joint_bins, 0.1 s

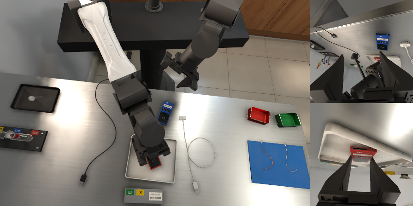R joints 23 59 48 30 94 4, 644 -57 20, 65 21 -73, -31 95 -1, 39. L joints 31 16 99 28 72 10, 412 21 102, 33 -55 -76, 52 78 -34, 75. Camera 685 -70 588, -36 6 -93, 7 100 4

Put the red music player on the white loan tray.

128 128 130 124 128 128 120 128 128 128 128 128 128 255
